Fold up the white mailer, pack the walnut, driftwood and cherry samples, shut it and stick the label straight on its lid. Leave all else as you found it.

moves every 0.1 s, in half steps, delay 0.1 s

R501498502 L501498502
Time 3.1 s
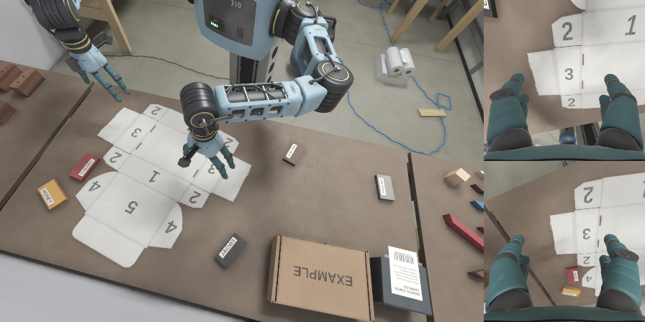C564 R402633375500600500586500449112t519434631i519566631m481566631r481434631e387588449 L485638316500600500414500551112t519566631i519434631m481434631r481566631e556593343

hold
L493498499498500505500
L481498496493500514500
L465496491489502525500
L449490488485502535500e516504502
L433480486482502548500e518504501
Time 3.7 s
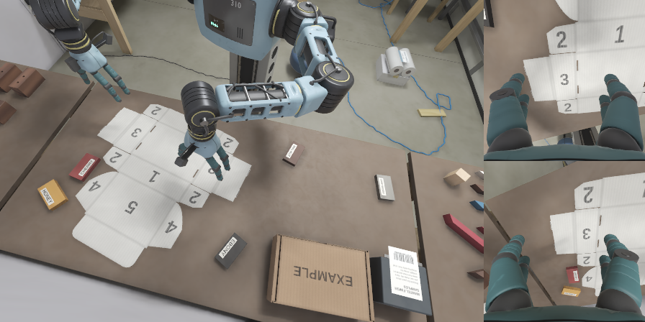C564 R402633375500600500586500449112t519434631i519566631m481566631r481434631e387588449 L480638314488599495415492552112t519566631i519434631m481434631r481566631e558594343

L418466484478504558500e521502502
L409452483471508568500e528504503
L408440484458520569500e530504504
L413442491434540562500e533500505
L424458507399568543500e538494507
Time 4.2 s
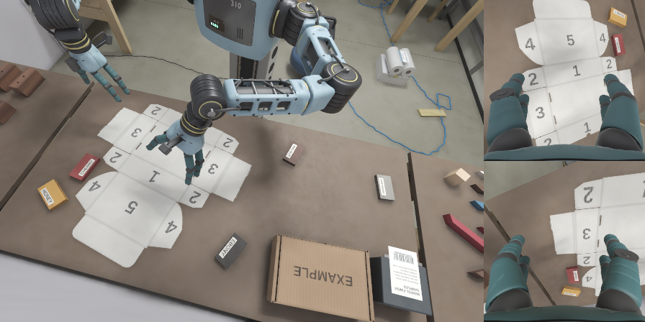C564 R402633375500600500586500449112t519434631i519566631m481566631r481434631e387588449 L460628309445580475430473566112t519566631i519434631m481434631r481566631e563594344

L438484543369596521500e539484509
L452508589354616506500e540480511
L464510615357620509500e541480513
L473486602379608523500e534488511
L483454560414592538500e528492509
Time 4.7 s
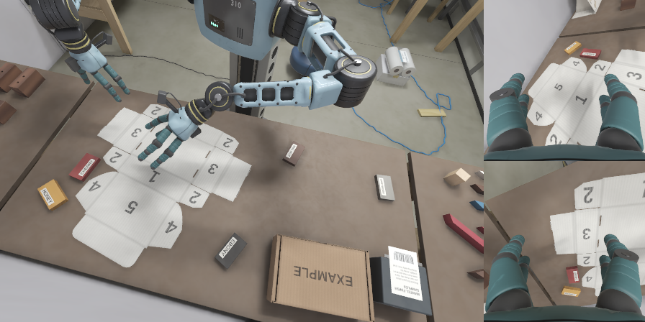C564 R402633375500600500586500449112t519434631i519566631m481566631r481434631e387588449 L448625323413539471494551586112t519566631i519434631m481434631r481566631e572590346

L498434529441584539500e520500506
L520436535450588525500e518504505
L544456568442596506500e520506506
L569486596429600488500e521500508
L591520597422596471500e521500508
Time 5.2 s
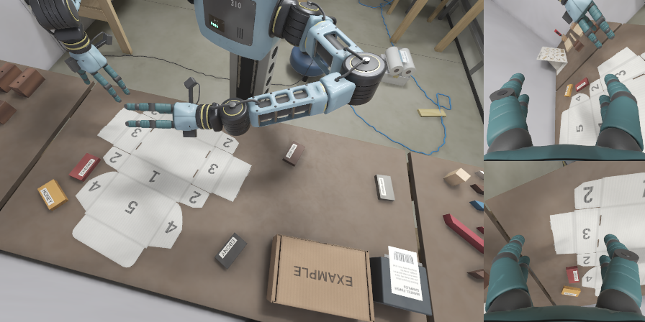C564 R402633375500600500586500449112t519434631i519566631m481566631r481434631e387588449 L452613336405522523530584545112t519566631i519434631m481434631r481566631e577590348

L611548571420586457500e521500508
L622566533422572447500e519496509
L627570496427556440500e517498508
R501500502 L624562469436542439500e514498507
L616550451443528440500e509496505
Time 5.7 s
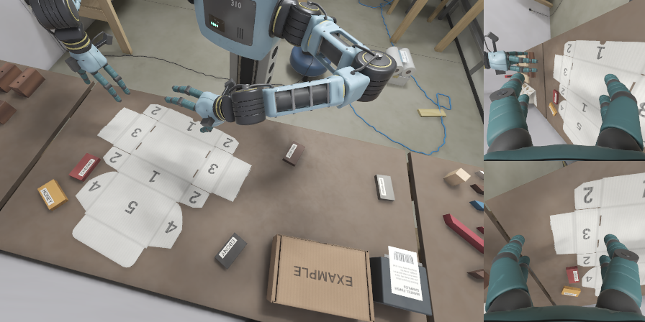C564 R402633375500600500586500449112t519434631i519566631m481566631r481434631e387588449 L477626344440570539566571474112t519566631i519434631m481434631r481566631e582590350

L606536444450518448500e509496505
L590522447458510455500e506496504
L570512456468506464500e503500501
L550504469478502475500
L528502483488500483500
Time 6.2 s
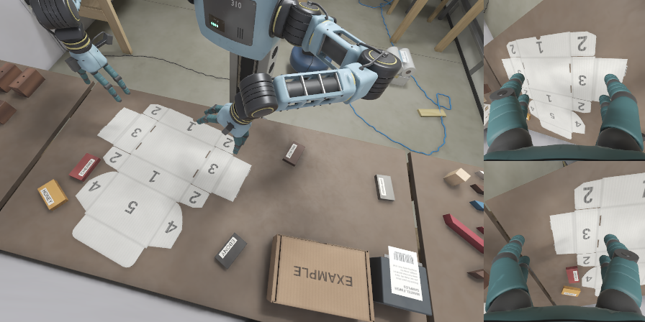C564 R402633375500600500586500449112t519434631i519566631m481566631r481434631e387588449 L496632333468592520579538452112t519566631i519434631m481434631r481566631e584590352

hold
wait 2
L501498502
hold
hold
L502496504
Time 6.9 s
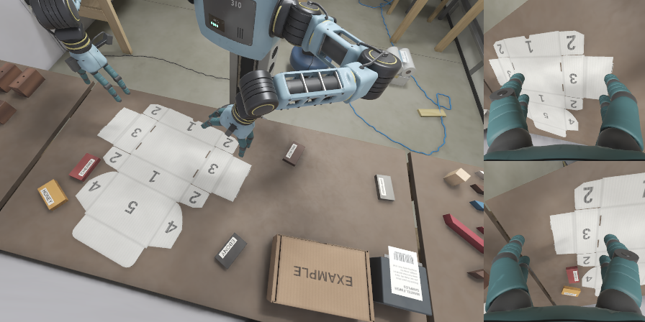C564 R402633375500600500586500449112t519434631i519566631m481566631r481434631e387588449 L498632332471594518581534452112t519566631i519434631m481434631r481566631e584589351

hold
hold
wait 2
R500498500498500501500
R498494495493502503500
R495486485483506506500
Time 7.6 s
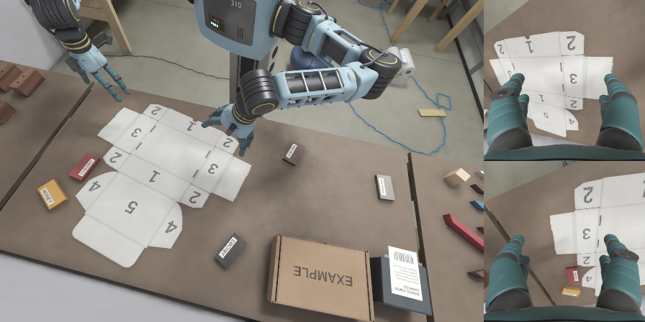C564 R402633374500600500586500449112t519434631i519566631m481566631r481434631e387588450 L498632332471594518581534452112t519566631i519434631m481434631r481566631e584589352

R492476473469510509500e496490519
R488462459455514511500e494482531
R488444448440516513500e494476540
R493420440427516513500e492476552
R503398437413512510500e492480561
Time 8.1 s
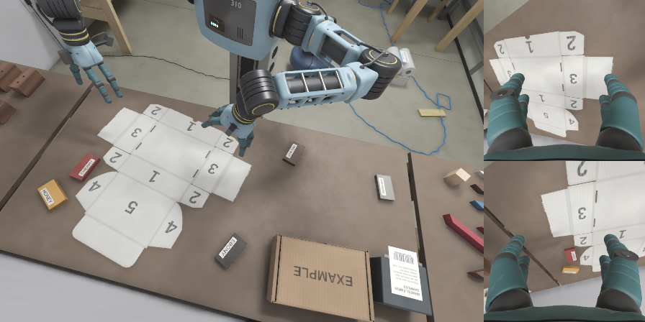C564 R399625366491595471581490443112t519434631i519566631m481566631r481434631e385584456 L498632332471594518581534452112t519566631i519434631m481434631r481566631e584590352

R513378442402506506500e492482571
R528370455395498501500e492494580
R543372474393488495500e492506591
R552388499395478490500e495522596
R548408518401468489500e497538597
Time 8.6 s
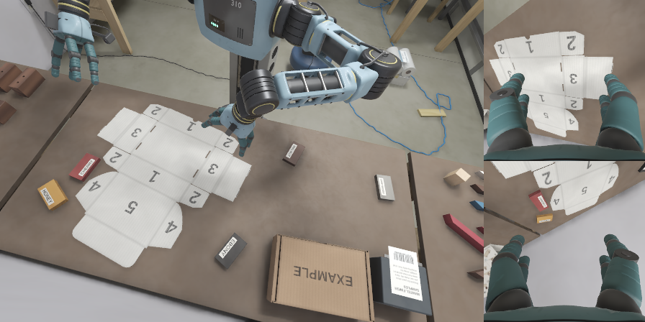C564 R403599354489552416581455461112t519434631i519566631m481566631r481434631e384583473 L498632332471594518581534452112t519566631i519434631m481434631r481566631e584589351

R527434525414464490500e499550586
R504464520432464484500e501546561
R496498511455462474500e500538530
R501536508482456464500e499528512
R510574513507452462500e497528503
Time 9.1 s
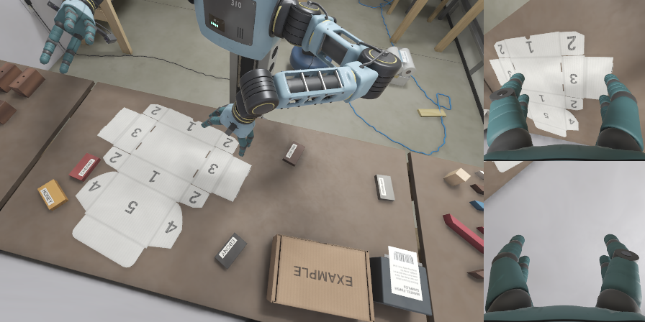C564 R408588356515502401576436510112t519434631i519566631m481566631r481434631e384591485 L498632332471594518581534452112t519566631i519434631m481434631r481566631e584589351

R517610523532450464500e497522499
R529636535555450471500e497516493
R544640550571448483500e496506482
R556624562585446499500e494500468
R553600570590450515500e494492457
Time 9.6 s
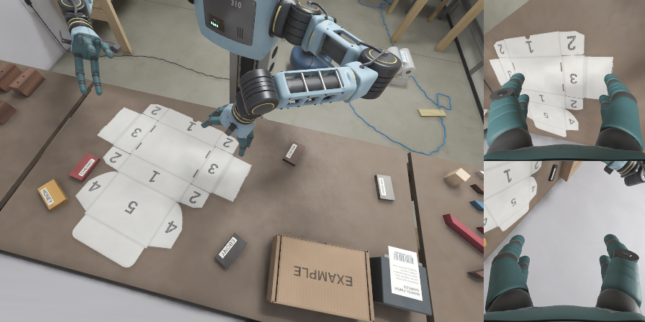C564 R414612363552522417554417512112t519434631i519566631m481566631r481434631e383595484 L498632332471594518581534452112t519566631i519434631m481434631r481566631e584589351

R533578573589460528500e495482454
R507562569585476539500e496480451
R480546564579490544500e498480455
R462532556571502545500e498486457
R453520547558510542500e500486461
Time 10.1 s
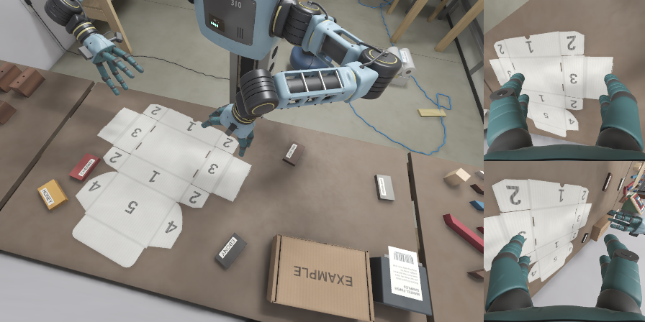C564 R418630378554574461571434476112t519434631i519566631m481566631r481434631e382592476 L498632332471594518581534452112t519566631i519434631m481434631r481566631e584589351

R453510536546514539500e501486467
R459502527534514533500e501488473
R471498519524512524500
R485496511513508514500
hold
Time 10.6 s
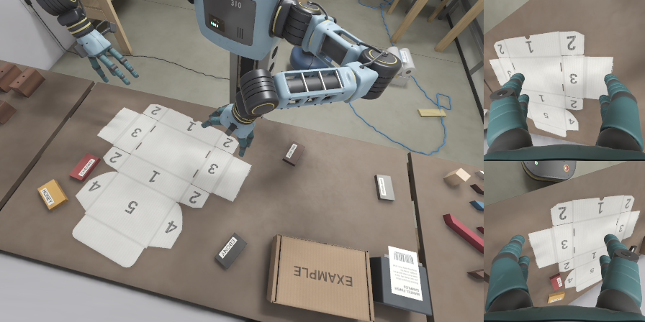C564 R408632386531593482580464453112t519434631i519566631m481566631r481434631e382589472 L498632332471594518581534452112t519566631i519434631m481434631r481566631e584590352

R499496503
hold
hold
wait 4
R503498503
hold
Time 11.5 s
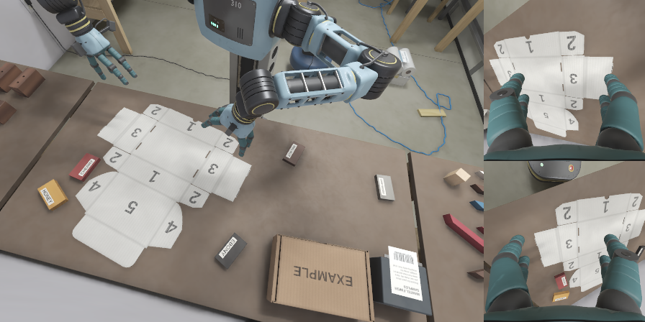C564 R407632386530594482580466452112t519434631i519566631m481566631r481434631e382589471 L498632332471594518581534452112t519566631i519434631m481434631r481566631e584590351

hold
hold
hold
B506498507
B518494519
B529491530
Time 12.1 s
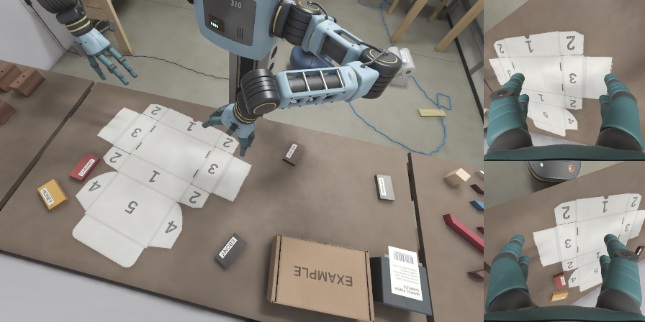C564 R408631382530594483582466454112t519434631i519566631m481566631r481434631e380589466 L499631331470594517582534454112t519566631i519434631m481434631r481566631e584590351

L495504494500500500500 B531490532
B524492525
B511496512
hold
hold
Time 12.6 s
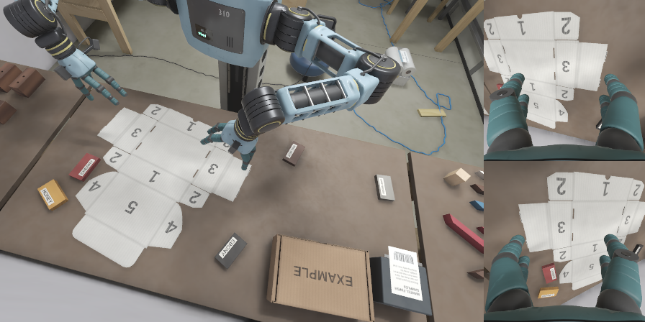C564 R405632367531594486585466460112t519434631i519566631m481566631r481434631e371589450 L499632322469594515585534460112t519566631i519434631m481434631r481566631e584590350

hold
hold
hold
hold
hold
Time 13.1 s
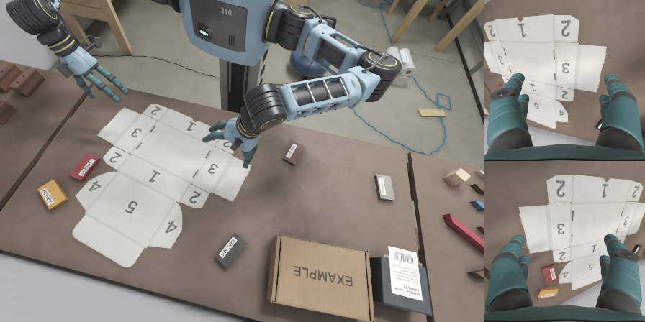C564 R405632367531594486585466460112t519434631i519566631m481566631r481434631e372589450 L500632322469594515585534460112t519566631i519434631m481434631r481566631e584590350

hold
L501500502
hold
hold
hold
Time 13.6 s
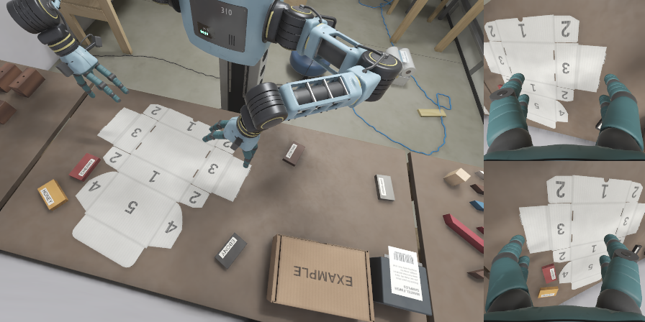C564 R405632367531594485585466460112t519434631i519566631m481566631r481434631e372589450 L500632322469594515585534460112t519566631i519434631m481434631r481566631e584590350

hold
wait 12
R496514486498500496500t500506500i500494500m500494500r500506500 L491512489502500504500t500494500i500506500m500506500r500494500
R491528471497500493500t500512500i500488500m500488500r500512500 L483526477503500507500t500488500i500512500m500512500r500488500
R488540459496500491500t500512500i500488500m500488500r500512500 L475538468504500509500t500488500i500512500m500512500r500488500
R488542457494500492500t500511500i500489500m500489500r500511500 L473542464504500509500t500489500i500511500m500511500r500489500
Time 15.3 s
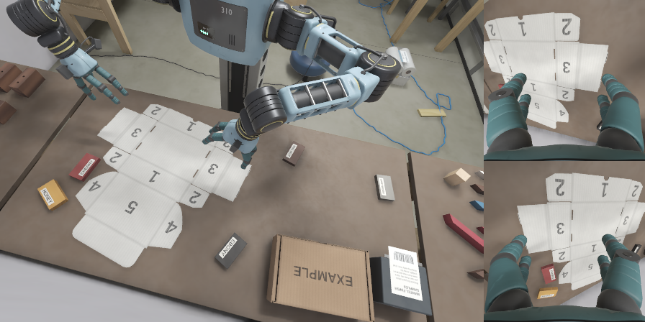C564 R404635364534593485584463460099t519443631i519558632m481558632r481442632e372591447 L498634320467593516584537460100t519557631i519442632m481442632r481558632e582591348

R488540459494500492500t500511500i500489500m500489500r500511500 L473542464504500509500t500489500i500511500m500511500r500489500
R488540459494500492500t500511495i500489497m500489497r500511497 L474540466502500510500t500489495i500511497m500511497r500489497
R487540460494500492500t500511489i500489492m500489492r500511492 L474542466503500512500t500489489i500511492m500511492r500489492
R488542457494502492500t500516482i500487485m500487485r500513485 L473542464503500512500t500483482i500514485m500514485r500486485
R486542458494502492500t500514485i500485483m500485483r500515483 L473542464503498512500t500486485i500515483m500515483r500485483
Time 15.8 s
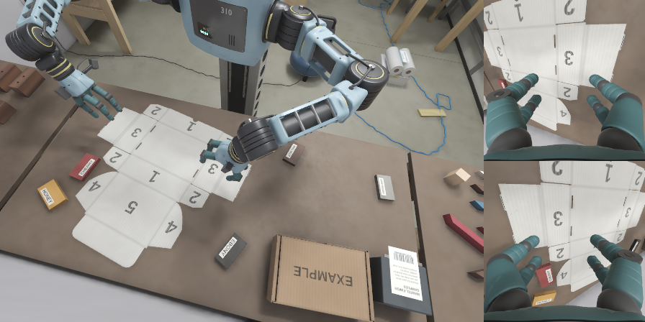C564 R401644355540590482581456462065t519461624i519541627m481541627r481459627e373594441 L492644312460590519581544461065t519539624i519458627m481458627r481542627e576595345

R488540457494502492500t500511489i500487486m500487486r500513486 L473540464502498510500t500489489i500513486m500513486r500487486
R488540459493500490500t500507494i500490490m500490490r500510490 L474540466504500509500t500493494i500509490m500509490r500491490
R488540459493500490500t500502497i500493494m500493494r500507494 L474540466504500509500t500498497i500507494m500507494r500493494
R487542460494500492500t500503498i500498497m500498497r500502497 L473542464502500510500t500498499i500502498m500502498r500498498
R488540457494500492500t500500499i500500499m500500499r500499500 L471542465502498510500
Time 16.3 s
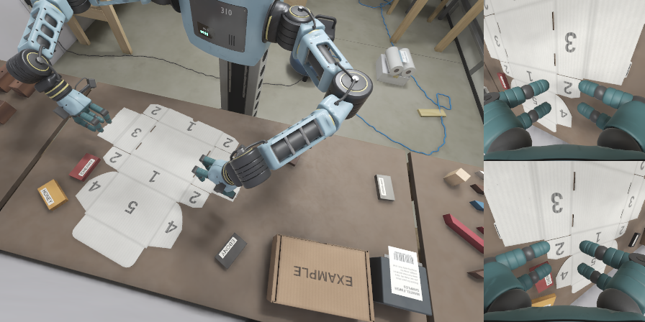C564 R399653345547586478577448463033t519475609i519525610m481525610r481475610e375599433 L486653304454586523577551463033t519525609i519475610m481475610r481525610e568600341

R488540457494502492500t500504498i500496498m500496498r500503498 L473542464502498510500t500496498i500504498m500504498r500496498
R489538461494502492500t500500501i500499500m500499500r500501500 L475538468502500510500t500499500i500500499m500500499r500500499
R492528473t500502499i500496498m500496498r500504498 L482526480501500508500t500497499i500504498m500504498r500496498
Rt500499501i500500501m500500501r500500501 L491512491t500501500i500500501m500500501r500500501
Li500500501m500500501r500500501
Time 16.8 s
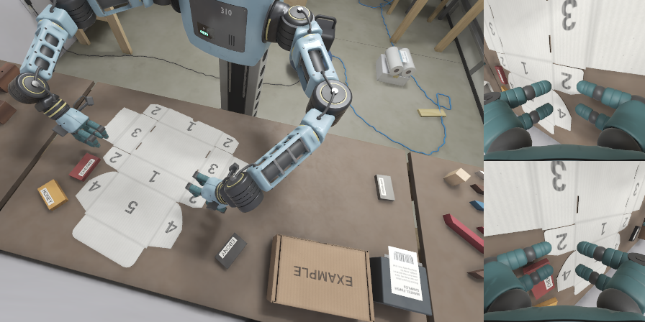C564 R396661337552582476574443465029t519478608i519522608m481522608r481477608e378604426 L480661297448582525574557464028t519521609i519477608m481477608r481523608e560605340

Ri500501501m500501501r500499501 Lt500502501
hold
hold
R501524502 L499526503
R503548501 L497550503
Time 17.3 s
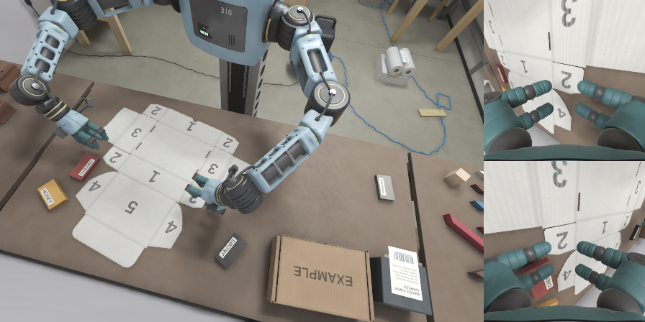C564 R396661336551582475574443465030t519477609i519523609m481523609r481477609e378604426 L480661296448582524574558465030t519523609i519477609m481477609r481523609e560605340

R504562500 L498560505
R506554499 L497554503
R511534500 L492534508
R516514497 L487516510
R520502496 L483502512
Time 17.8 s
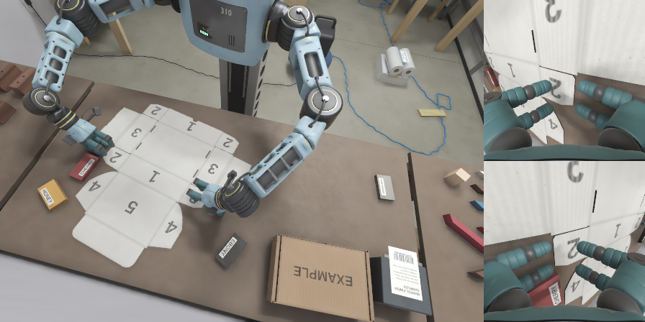C564 R397671336551582475574443465030t519477609i519523609m481523609r481477609e380609424 L479671297448582525574558464030t519523609i519477609m481477609r481523609e558609340

R519498494 L483498512
R515488493 L486488508
R509476496 L490476507
R511466495t500502500 L490466507
R515458495t500502499i500497499m500497499r500503499 L487458510t500498499i500503499m500503499r500497499
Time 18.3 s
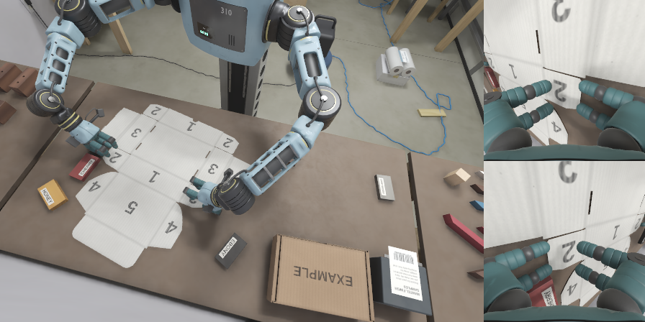C564 R399669335551582475574443464032t519475610i519523609m481523609r481475610e380607423 L476669298448582524574557465032t519525610i519477609m481477609r481525610e557608339

R525448491t500504498i500495497m500495497r500506497 L478450514t500496498i500505497m500505497r500494497
R536444486i500495498m500495498 L469444518
R546444481r500505498 L456444524
R556452477t500503500r500504499 L447452528t500497499r500495498
R563464474r500503499 L440464531i500501500m500501500r500496499
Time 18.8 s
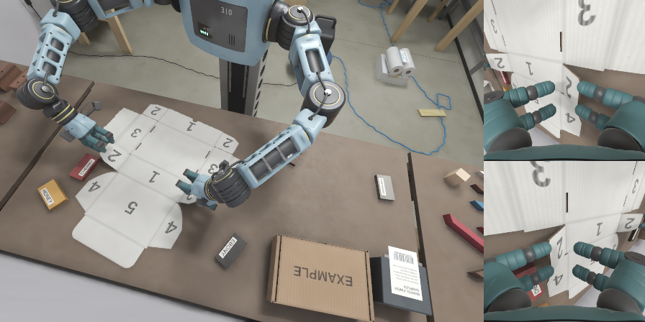C564 R405658332551583475575443465024t519478607i519518607m481518607r481479607e380603422 L471658300448582524574557464024t519522607i519482607m481482607r481521607e556603339

R566476471t500498502i500505502m500505502r500497502e520486467 L434476534t500501502i500495503m500495503r500503502e460484494
R568490470e523488463 L432490535t500503502
R568500470499500498500e525496467 L432502535t500504503i500496502m500496502
R566518471t500495503 L436518533t500505503
R560534473r500496502 L441534531i500499500m500499500r500504502
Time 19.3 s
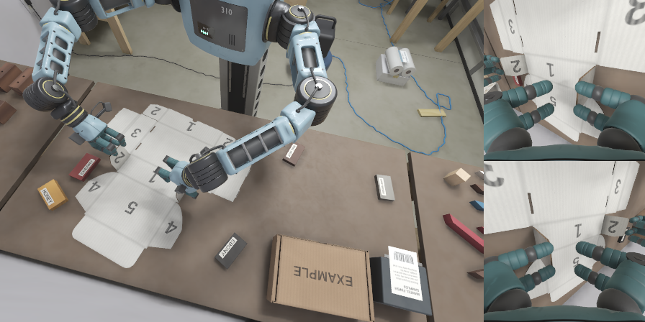C564 R418654326551582475574443465027t519480607i519522609m481522609r481480607e385600415 L458654307448582524574557464026t519520607i519478609m481478609r481520607e547601338

R551552477 L452552526t500506504r500505503
R540560482t500496502 L461558522r500503502
R527564492r500500501 L476562515r500500501
R513556501r500501500 L491556510r500499500
R489508509t500500501 L513510499t500500499r500499499
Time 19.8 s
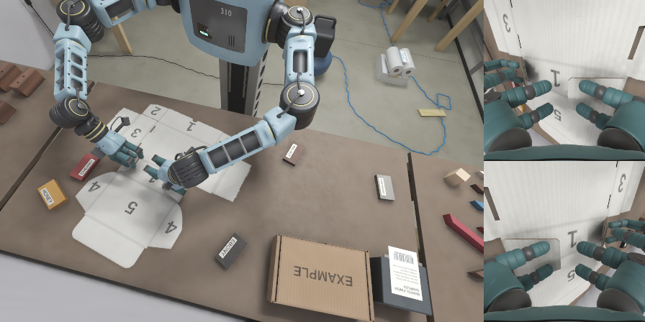C564 R427665322552582476574443465032t519475610i519523609m481523609r481476610e389606410 L449665311448582525574557464032t519525611i519477609m481477609r481524610e541607338

R467454519 L536454486t500499499
R442422532t500501500 L561422475t500499499
R430422549t500501499 L581420475t500499499
R439440575t500502499 L596438499t500499499
R459456599t500502499 L603458531
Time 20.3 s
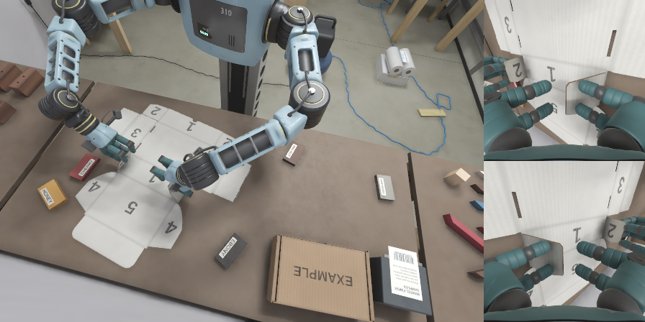C564 R418656327551582475574443465031t519475610i519523609m481523609r481477609e382601419 L459656308448582524574558464031t519524609i519477609m481477609r481523609e553601338

R476468618 L608470555t500499500
R484472626 L608474566
R486474627 L609474567
R488478619 L603478564
R492484585 L571484547
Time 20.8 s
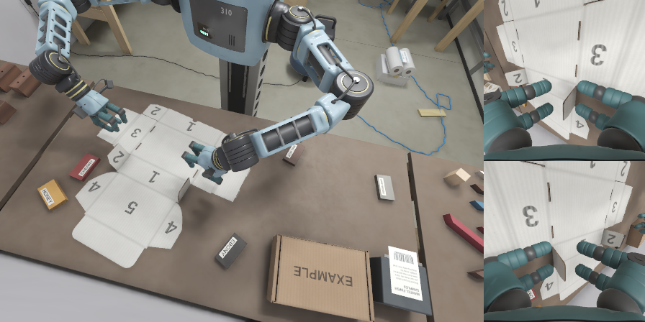C564 R412650352551582474574443465030t519477610i519523609m481523609r481477609e372598444 L482650319447582523574557464030t519523609i519477609m481477609r481523609e579599346

L538492527
hold
R499500503
hold
hold
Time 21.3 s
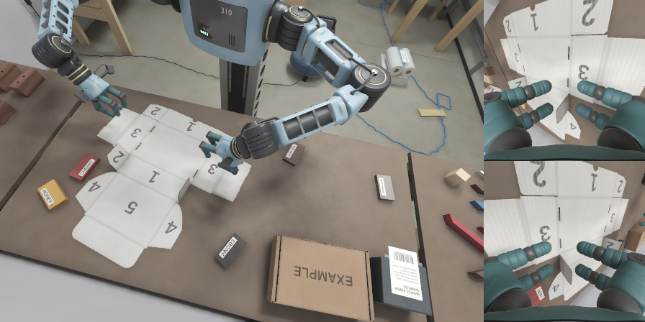C564 R411648360552582475574443465030t519477610i519523609m481523609r481477609e371598449 L489648323448582524574557464030t519523609i519477609m481477609r481523609e583598349

hold
R510518533 L517518528
R521536561 L534536553
R529550584 L549550575
R532552591 L552550582
